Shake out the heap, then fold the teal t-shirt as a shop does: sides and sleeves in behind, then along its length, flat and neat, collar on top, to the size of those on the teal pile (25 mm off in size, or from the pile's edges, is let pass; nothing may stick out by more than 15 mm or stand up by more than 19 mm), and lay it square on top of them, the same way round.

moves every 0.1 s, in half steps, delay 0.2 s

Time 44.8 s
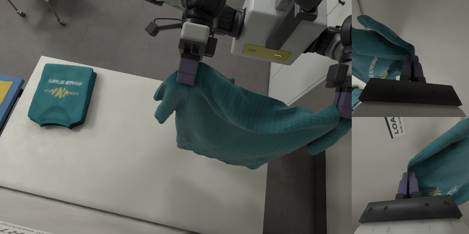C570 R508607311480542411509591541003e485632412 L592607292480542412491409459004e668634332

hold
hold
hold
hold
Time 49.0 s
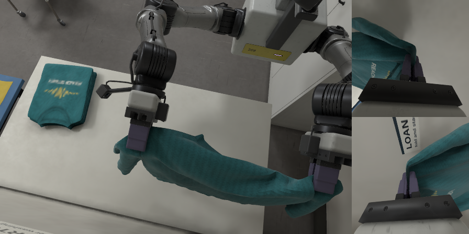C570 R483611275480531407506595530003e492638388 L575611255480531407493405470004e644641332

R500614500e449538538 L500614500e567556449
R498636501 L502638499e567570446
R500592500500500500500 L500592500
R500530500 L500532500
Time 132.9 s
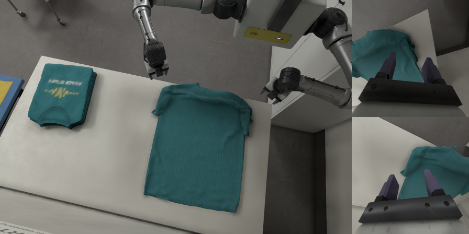C570 R486732390501600508594497534062e468689467 L618732363502600507571503430062e696690341

R482556473494464500500 L509556471497536503500e515522505
R482556473496466498495 L509556471497534503500
R481556472496466498500 L511558470497534503500
R481556472497466500500 L511556470497534503495
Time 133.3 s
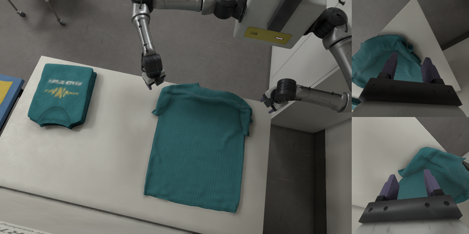C570 R481746383500600505580497560056e468691462 L620746355503600504547503412057e700697342

R481558472497466500500 L511556470497534503500
R482556473494466500496 L511556472497534503500
R485550476494468500500e500506476 L509550474497532503500
R486542480497472500500 L507542478497528503500
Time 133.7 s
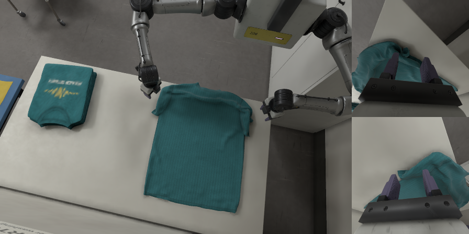C570 R477758377500600503562498579051e468695456 L623758349501600502524502403052e703702343

R489528483497482500500 L505530485498520501500
R495520491500490500500 L504518489498510501503
R497508497500494500500 L502508496500504500500
R499502498
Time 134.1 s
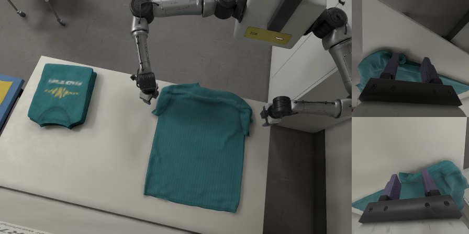C570 R475766373500600500547499588051e468696452 L624766345500600500506500400052e704706344

hold
L500500500500500500495
hold
hold
R511500509500494500500 L497500503500502500505
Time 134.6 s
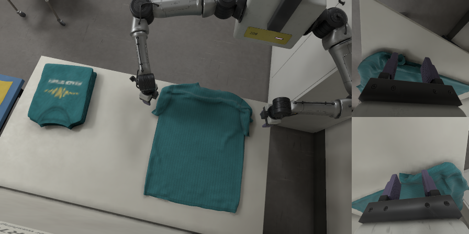C570 R474767373500600501545499589051e469697451 L624767344500600501505501400055e705707345

R523500520500488500500 L491500505500504500500
R535500535500476500500 L487502509500506500500
R546502545500468500500 L483504511500508500500
R552504548500464500500 L483504511498510501500
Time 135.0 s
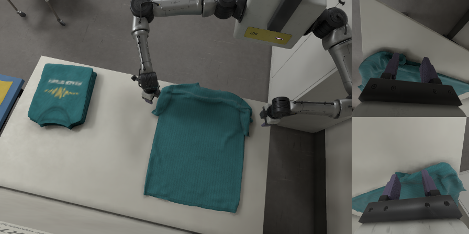C570 R478767376500600500540500592051e468696452 L623767345500600501503500400050e704707344

R549504545500464500500 L483506511498510501500
R545502540500464500500 L485508510500510500500
R541504536500462500500 L485510507500510500500
R536506533499462498500 L487510506500510500500
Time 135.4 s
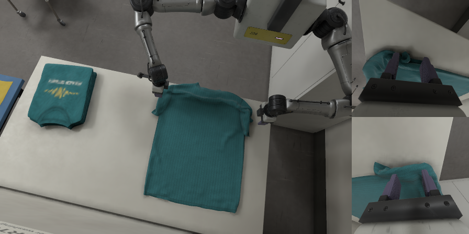C570 R488768386500600500514500599051e468695460 L620768348500600500496500400050e701708344

R532508528499464498504 L490512506500510500500
R527508522500464500500 L492514506500512500500
R523508517500464500500 L494514505500510500500
R516510513500470500500 L496516501500508500500
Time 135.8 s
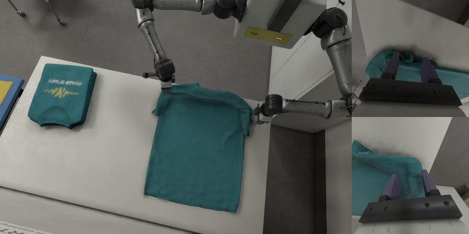C570 R496769392500600499486501599051e468694464 L617771349500600500488500401050e697709343

R511516509500476500497 L498520501498508501500e497502500
R511532507502484499500 L500530503
R510546505500492500500 L498536501500504500500
R505550503500496500500 L498540501500504500500
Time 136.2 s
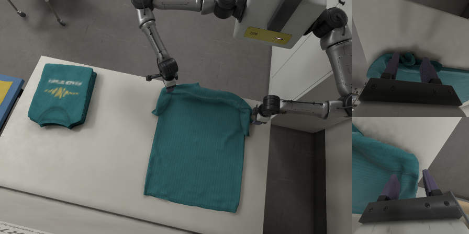C570 R499772395500600499466501594055e468695465 L616775350500600499481499402050e696711343

R501548502500496500500 L498538501500504500500
R500536500500496500500 L500530500
R500524500 L502518499
L500506500
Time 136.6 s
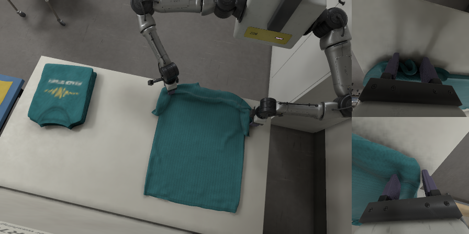C570 R500782395500600500462500593052e469698461 L616783350500600500479500402050e695715344

hold
R501502502
hold
hold
hold
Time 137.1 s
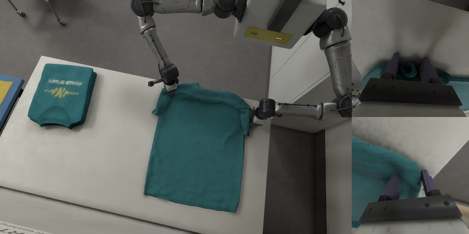C570 R500784395500600499462501592052e469699460 L616784350500600500479500402050e695716344

R501502502500500500490 L501502502500500500490
hold
hold
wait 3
R500502503503500500490 L500502500500500500490
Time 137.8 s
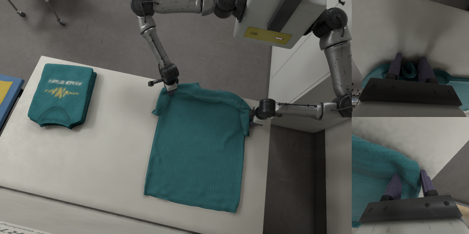C570 R500784395500600499462501592042e469699460 L616784350500600500479500402040e695716344

hold
hold
R500502500500500500497
hold
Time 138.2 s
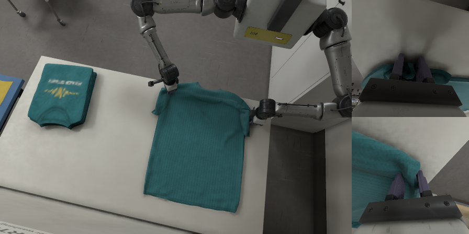C570 R500784395500600500462500592032e469699460 L616784350500600500479500402030e695716344

hold
R500502503502500499492 L500502500500500500490
hold
hold
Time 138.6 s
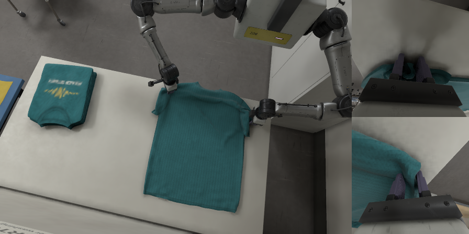C570 R500784395500600499462501592029e469699460 L616784350500600500479500402030e695716344

hold
hold
hold
R500502503501500502490 L501502502500500500490
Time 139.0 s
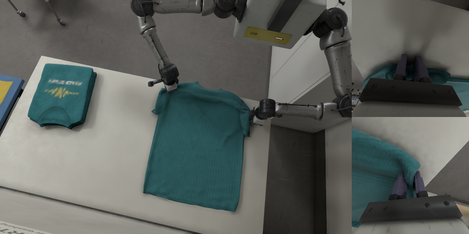C570 R500784395500600499462501592021e469699460 L616784350499600500479500402020e695716344

hold
hold
L500502500499500498497
hold
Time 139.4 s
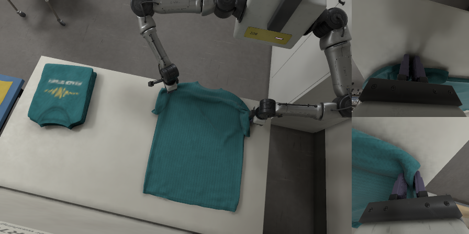C570 R500784395500600499462500592021e469699460 L616784350499600500479500402010e695716344

L500502500500500500504
R501502502500500500497
hold
hold
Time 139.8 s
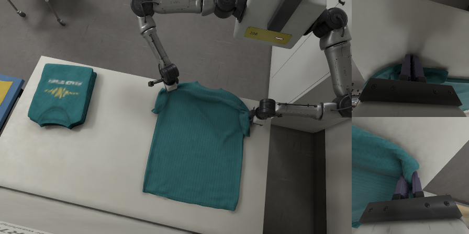C570 R500784395500600500462500592012e469699460 L616784350500600500479500402006e695716344

hold
L501502502500500500495
L501502502500500500495
L501502502499500498495
hold
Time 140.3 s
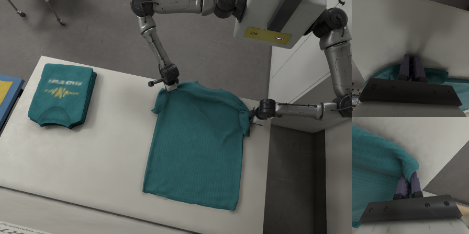C570 R500784395500600499461501592009e469699460 L616784350499600500479500402010e695716344

L500502500500500500500
hold
hold
hold
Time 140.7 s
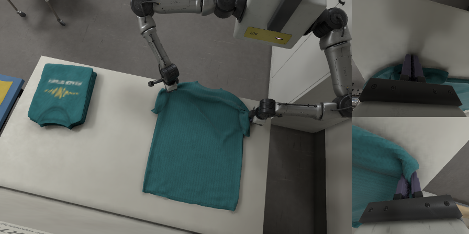C570 R500784395500600499461501592009e469699460 L616784350499600500479500402004e695716344

L502502499500500500490
hold
hold
hold
hold
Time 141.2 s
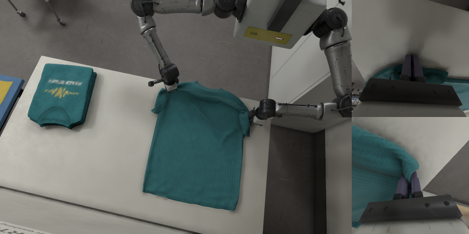C570 R500784395500600499461501592009e469699460 L616784350499600500479500402004e695716344

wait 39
R498496501500500503500 L503494500499498498500
R497490500500500506500 L506486500499496498500
R494480500497500508495 L508476501499494498500
R494470500495500512500 L513470500500490500500
R493466498495502515500 L518476500500488500500
R492466497494502518500 L523486502502486499500
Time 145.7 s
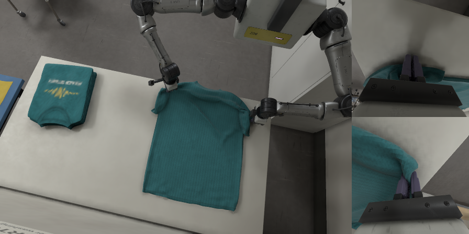C570 R499782395496600498461500592008e469698461 L617782350500600499481499402004e696715344

R490464498491504521500 L527494504502484499500
R490464498490504522500 L529498504500482500500
R490468498491506521500 L531504505499482498500
R492472497491506518500 L528506505500484500500
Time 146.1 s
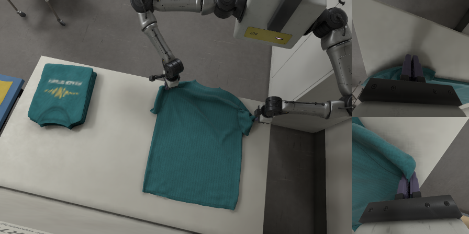C570 R498774395483598493463500593005e468696463 L622778350500600500491500400003e701713345

R492480497493504514500 L521504503500488500500
R496488498497502508500 L513502502500492500500
R497494500 L507502502
L503502500500498500500
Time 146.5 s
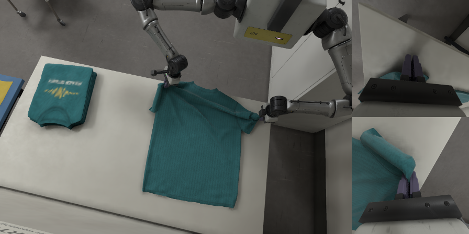C570 R496769394471595488466501594005e468696464 L627779351500600500502500400003e707714347

R500500500
hold
hold
hold
R502504499497500503500
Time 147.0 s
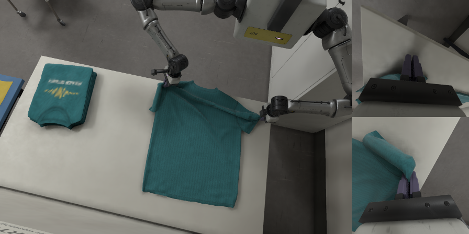C570 R496768394469594488466501594005e468696464 L629779351501600500505500400003e708714347

R504508499495500507500 L499502498
R507516499493500514500 L499506498
R509522498491500518500 L499510498
R512526498493498519500 L500510500
R512524498493500519500e501518465 L500510500
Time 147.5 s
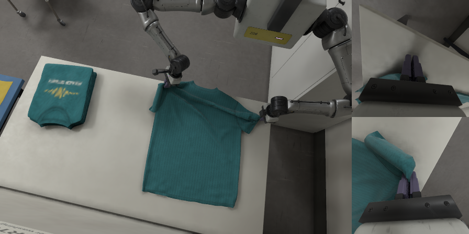C570 R496769394464592485466502594005e468697462 L628779351500600500505500400003e708714347

R514526498493500516500 L500510500
R514524498493500514500 L500510500
R513524500495500510500 L500510500
R513520500497500508500 L500508500
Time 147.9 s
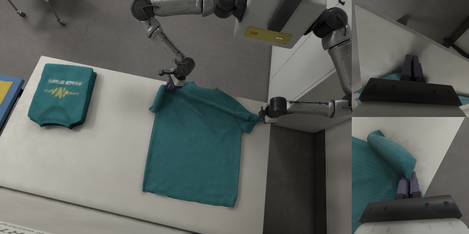C570 R499775393452585480466503594005e469701455 L628782351501600500505500400003e707715348

R510514499498500507500 L500506500
R506510500498500504531 L502504499498500501532
hold
hold
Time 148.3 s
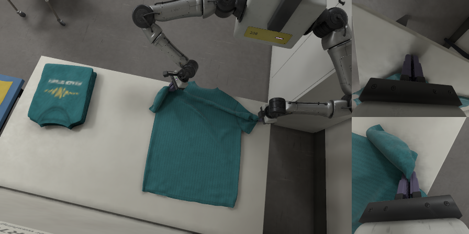C570 R502779393446581477465503594005e470706451 L628783351501600500505500400003e707716348

hold
hold
hold
hold
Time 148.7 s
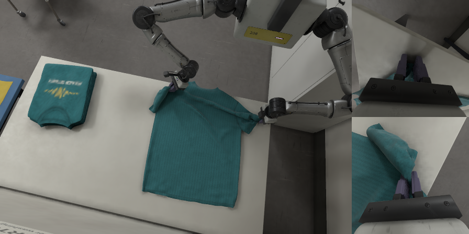C570 R502780393446581477465503594014e470706450 L628784351500600499505499400023e707716348

hold
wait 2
R501498502 L500498500
R508492503502500499500 L500490500503500500504
R515484505502502496506 L500480500503498500503
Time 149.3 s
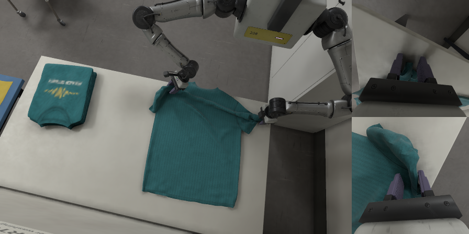C570 R502780393446581477465504594036e470706450 L628784351500600499505499400035e707716348

R528470511502502493500 L502466499500496500500e505476493
R533460514502504490504 L503454500500494500505
R530458514502506487500 L503448500500494500500
R521458509502508487500 L500448500502492499500
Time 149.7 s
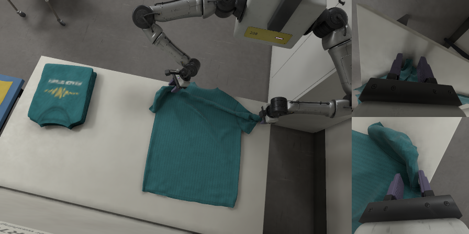C570 R505776395448583478466504594040e470705451 L629779351500600500506500400040e708714347

R510460505501518486500 L499450498502486499500
R501462504497530484500 L499454498500480500504
R498462501497534484500 L498454501500478500500
R497462503497534484504 L500456503500478500500
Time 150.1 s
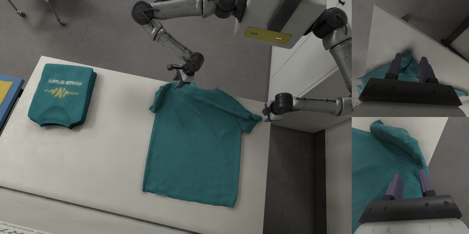C570 R510767397455587483474505596040e469702453 L629768351500600501513501401040e709708346

R494462502497536484500 L498456501500478500500
R493464501497536484500 L496456501500480500500
R490464501497536484500 L494456502500480500500
R487464500496534483504 L494456502500478500503
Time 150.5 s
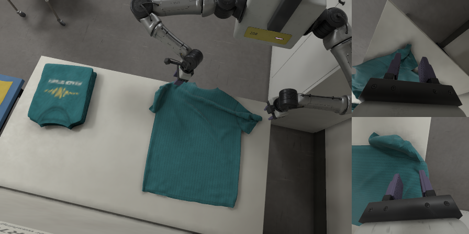C570 R509759398462592491501510600040e468698456 L629759351500600500529500404042e710704346

R483466501496534483500 L493458504500478500500
R479466500497536484500 L494460505502478499504e492472494
R476466497497536484500 L494460505502478499500
R473468496497534484500 L493460504500480500503
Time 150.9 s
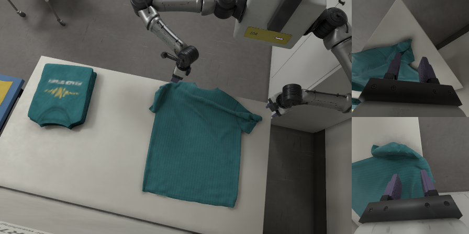C570 R507751398473596497527511596046e468694462 L627749352500600500544500410042e709700345

R468468496495534485500 L491460505500480500500
R461468497495534485503 L490462506500478500500
R456470495497534484500 L488464505500478500500
R452472493497534484504 L488466505500480500500
